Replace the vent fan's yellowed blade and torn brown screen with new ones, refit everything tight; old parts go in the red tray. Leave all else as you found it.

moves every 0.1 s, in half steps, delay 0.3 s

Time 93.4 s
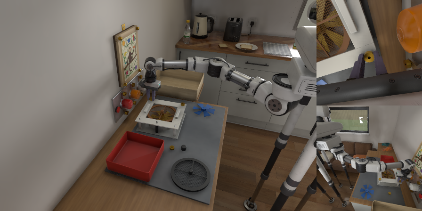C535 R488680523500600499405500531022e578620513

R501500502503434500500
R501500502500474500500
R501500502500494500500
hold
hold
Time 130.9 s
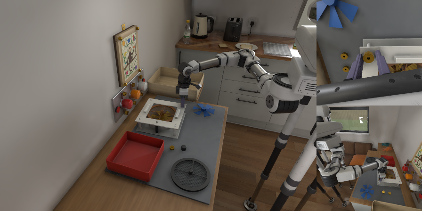C535 R535681509500600500482500402030e623614533

R500498500500618500500
R502500499498618501500
R500500500500618500500
R500500500500618500500e499484496
R500500500500618500500
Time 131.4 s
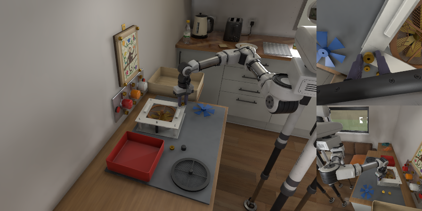C535 R535681508500600500406500467030e622610532

R500500500501614502500
R500500500501580502500
R500500500500536500500
hold
hold
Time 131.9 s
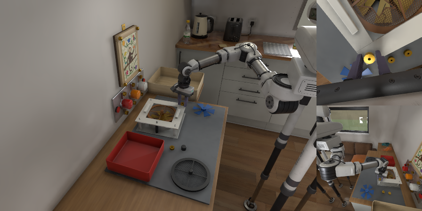C535 R535681509500600500424500565030e622605530

R500500500500498500470
hold
hold
hold
R500500500500498500500
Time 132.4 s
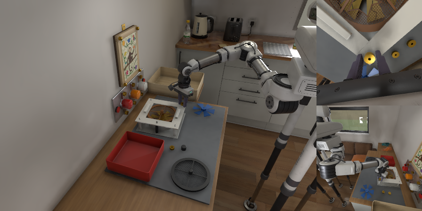C535 R535681509500600500435500576030e622603530

R500500500500462500500
R500500500500416500500
R500500500500390500500
R500500500500384500500
R500500500499382498500
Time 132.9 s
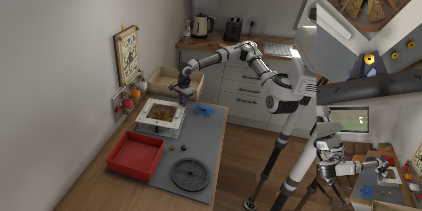C535 R535681509500600500428500570022e622604530

R500500500499382498500
R498500501499382498500
R498500501502382499500e499524506
R498500501502382499500
R497500500500382500500
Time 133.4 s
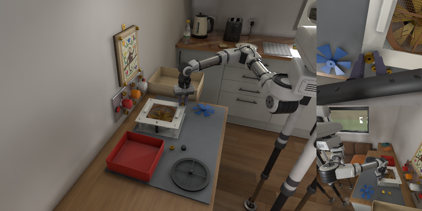C535 R536681508500600500403500475022e623609532

R497500500502382499500
R497498500502380499500
R497498500502380499500
R496498498502382499500
R496498498502382499500
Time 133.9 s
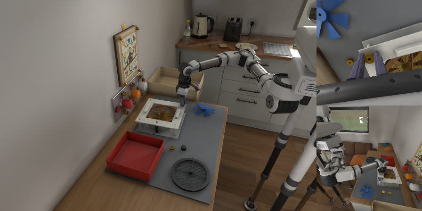C535 R536681509500600500474500404022e623615533

R496498498500382500500
R496498498500382500500
R498498497499380498500
R498498497499380498500
R498498497500382497500
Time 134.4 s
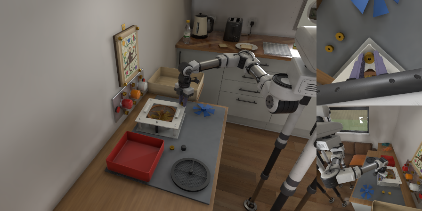C535 R536681509500600500571500430022e623618533

R498498497500382497500
R499498496499382498500
R499498496499382498500
R499498496499380498500
R500498497500380497500
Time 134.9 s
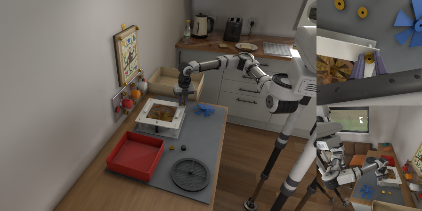C535 R535681509500600500596500528022e623621534

R500498497500384497500
R500498497500420497500
R500498497502464499500
hold
hold
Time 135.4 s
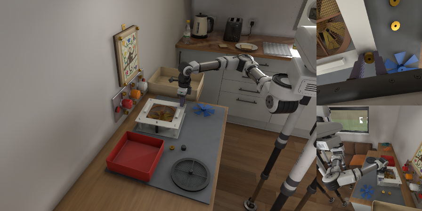C535 R535681509499600500523501597022e623623534

R502498499502502499510
R502498499502502499508
hold
hold
hold
hold
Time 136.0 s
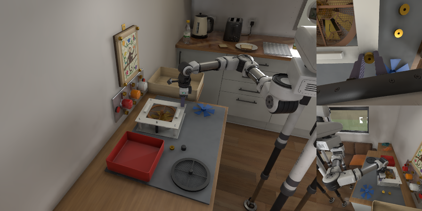C535 R535681509499600500508500600022e623624534

R500502500500502500500
R500500500500538500500e497506500
R500500500500584500500
R500500500500610500500
R500500500498616501500
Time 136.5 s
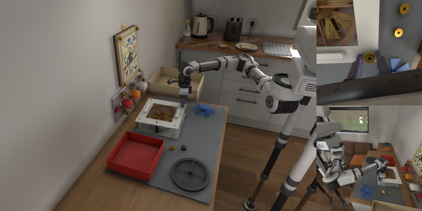C535 R535680508500600500511500599030e623623534

R500500500500618503500
R500500500501618502500
R500500500500618500500
R500500500498618501500
R500500500498618501500e500496500
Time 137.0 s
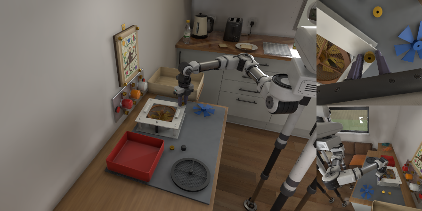C535 R535680509499600500589500546030e623622534

R500500500500618500500
R500500500500618500500
R500500500501618502500
R500500500501618502500
R500500500500618500500
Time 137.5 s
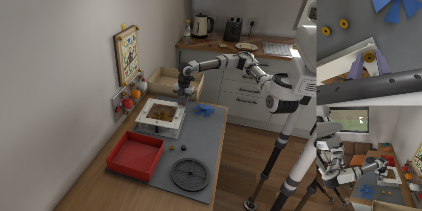C535 R535680509500600500584500445030e623619533

R500500500500618500500
R500500500501618502500e502490499
R500500500501618502500
R500500500500618503500
R500500500498618501500
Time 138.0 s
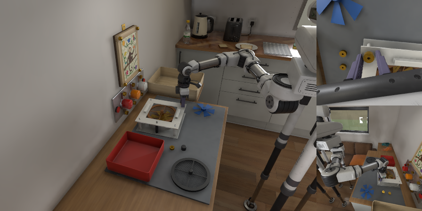C535 R535680509501600500493500400030e622615533

R502500499500618500500
R500500500500618500500
R499500498500618500500
R500500500500618500500e499484496
R500500500501618502500
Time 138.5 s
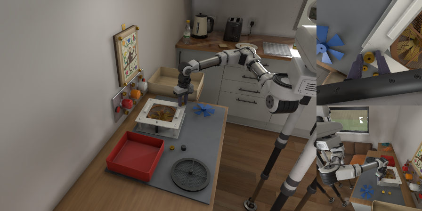C535 R535680509500600500410500457030e623611532

R500500500501618502500
R500498500500616500500
R500500500498580501500
R500500500500534500500
R500500500500508500500
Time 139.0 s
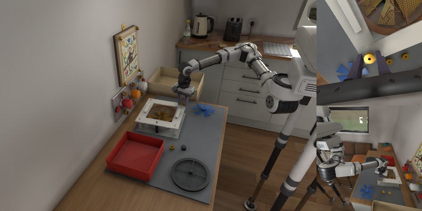C535 R535680508500600500418500557030e622606531

R500500500
hold
R500500500500498500470
R500500500
hold
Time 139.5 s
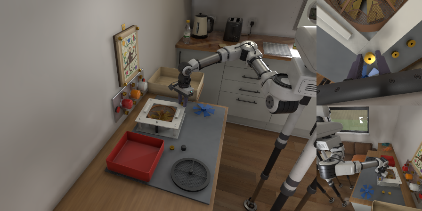C535 R535680508500600500436500577030e622603530

hold
hold
hold
R500500500500498500500
R500500500500462500500
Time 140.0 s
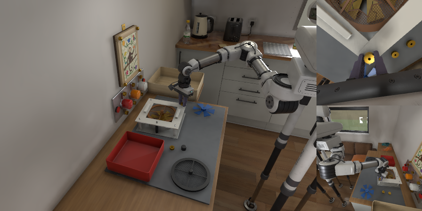C535 R535680509500600500435500576022e622603530

R500500500500416500500
R500500500499390498500
R500500500500384497500
R500500500502382499500e500528507
R498500501500382500500
R498500501500382500500
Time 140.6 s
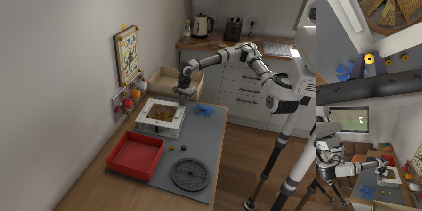C535 R535680508500600500407500537022e622606531

R498500501502382499500
R498500501502382499500
R497500500502382499500
R497500500502382499500
R496500501502380499500
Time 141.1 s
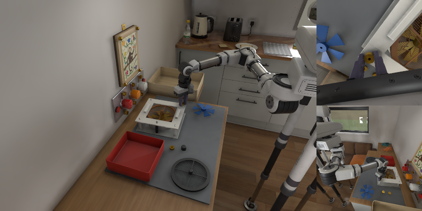C535 R536680508500600500422500437022e623612532

R497500500502380499500
R497500500502382499500
R496500498502382499500
R496500498500382500500
R496500498500382500500
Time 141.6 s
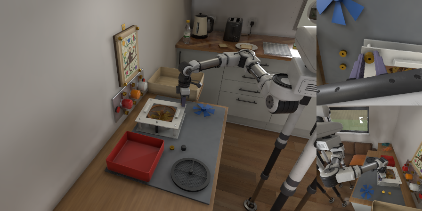C535 R536680509500600500517500401022e623616533

R496500498500380500500
R498500497499380498500
R498500497500382497500
R498500497502382499500
R499500496499382498500
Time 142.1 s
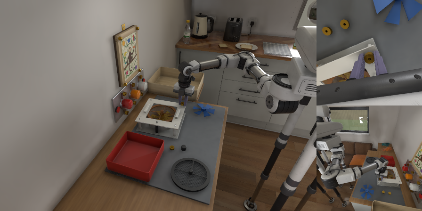C535 R536680509500600500594500466022e623619533

R499500496499382498500
R500500497500380497500
R500500497500380497500
R500500497500384497500
R500500497502420499500
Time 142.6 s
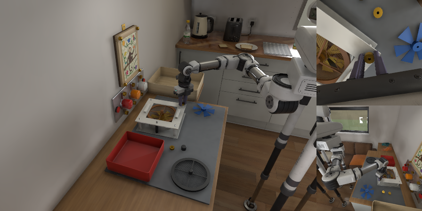C535 R535680509499600500576501565022e623622534

R502500499502464499500
hold
R502500499
R502500499502502499510
R502500499502502499508
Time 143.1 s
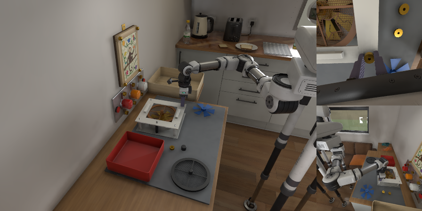C535 R535680509499600499508501600022e623624534

hold
hold
R500500500502504499500
R500500500500536500500e494504499
R500500500500576500500
R500500500500602500500
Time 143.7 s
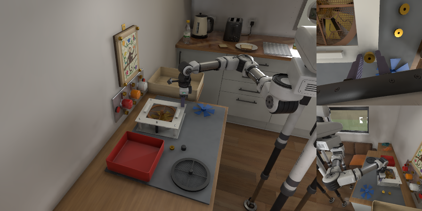C535 R535680509500600500508500600030e623623534

R500500500500608500500
R500500500501610502500
R500500500500610503500
R500500500500610503500
R500500500498610501500
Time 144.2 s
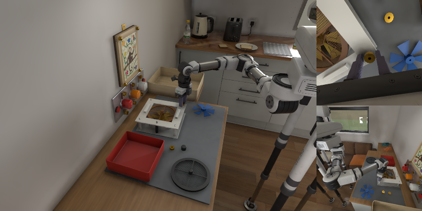C535 R535680509500600500566500575030e623623534

R500500500500610500500e497498500
R500500500500610500500
R500500500500608500500
R500500500500608500500
R500500500501610502500
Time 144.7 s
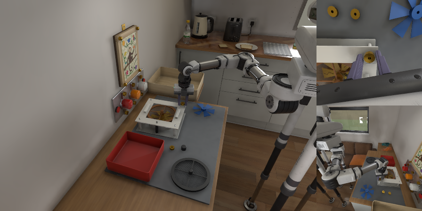C535 R535680509500600500599500486030e623620534

R500500500501610502500
R500500500500610503500
R500500500498606501500
R500500500500574500500
R500500500500532500500
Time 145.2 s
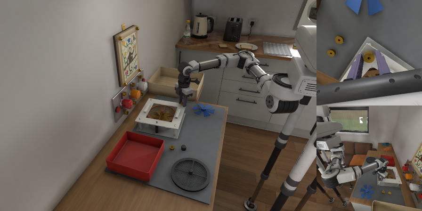C535 R535680509500600501544500410030e623617533

hold
R500500500500500500500
hold
R500500500500500500470
hold
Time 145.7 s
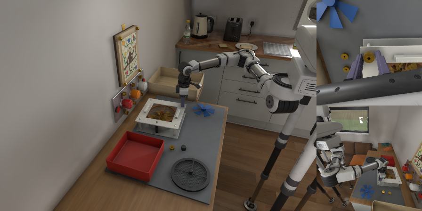C535 R535680509500600500492500400030e623615533

hold
hold
R499500498500496500500
R499498498500464500500
R499498498500424500500
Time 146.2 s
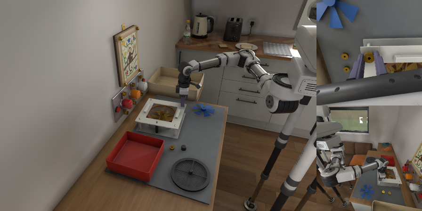C535 R535680509500600500492500400023e623615533

R499498498500398500500
R499498498500390500500
R499498498500388500500
R499498498502388499500
R499498498502390499500
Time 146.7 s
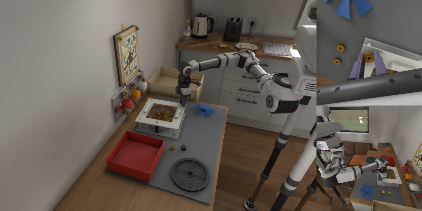C535 R535680509500600500536500407022e623617533

R499498498502390499500
R499498498500390500500
R497498500499388498500
R497498500500388497500
R497498500500388500500e498516501
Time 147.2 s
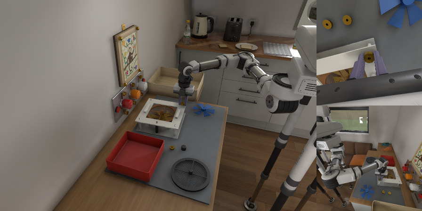C535 R536680509500600500597500478022e623620534

R497498500500390500500
R497496500500390500500
R497496500500388500500
R499498498502392499500
R499498498500424500500
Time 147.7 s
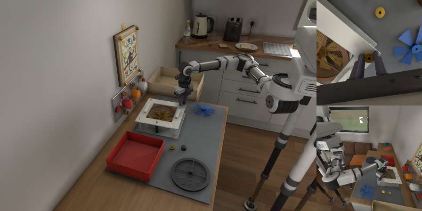C535 R536680509500600500573500569022e623623534

R497494500500466500500
hold
hold
hold
R499484498500502500500
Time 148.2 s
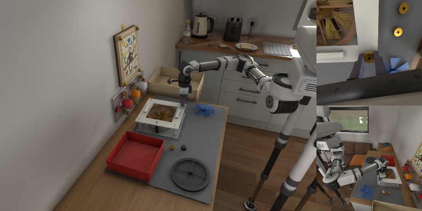C535 R535679509500600500508500600022e623624534

R505470494500508500500
R527468473500522500500
R553480447500534500500
R572506429500542500500
R577536425500544500500
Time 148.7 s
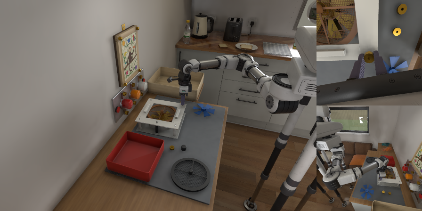C535 R536676508500600500510500599022e623622534

R560576440498544501500
R540600459497542500500e515550504
R519598479497536500500e508554504
R507580493500526500500
R503554500500514500500
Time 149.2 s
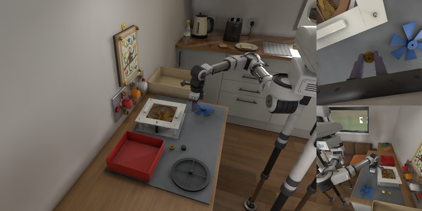C535 R552681493499600501544500590022e632622535

R501532502
R500514500
hold
hold
R500500500
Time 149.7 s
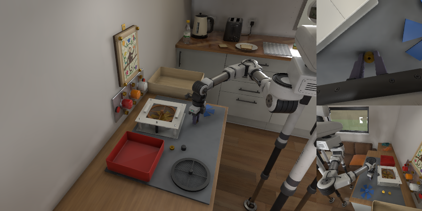C535 R554699490500600500561500579022e633632535

hold
hold
hold
R500500500500500500512
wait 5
R500490500500502500500
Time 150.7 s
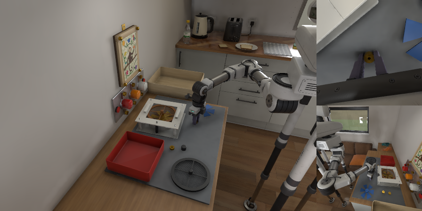C535 R554700490500600500561500579022e633632535

R499468498500508500500
R497440500500522500500
R497412500500548500500
R483400497500568500500
R450410492501578502500
